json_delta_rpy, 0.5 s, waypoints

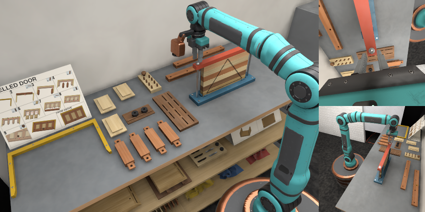R 641 112 271, 0 0 -100, -99 -17 0, 30. Base. Camera -309 616 915, 72 -22 -66, -35 -93 -8

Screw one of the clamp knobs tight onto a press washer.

{"arm": {"position": {"x": 10.0, "y": 95.3, "z": -30.0}, "rotation": {"roll": -0.1, "pitch": 0.0, "yaw": 6.6}, "grip": 0.40}}
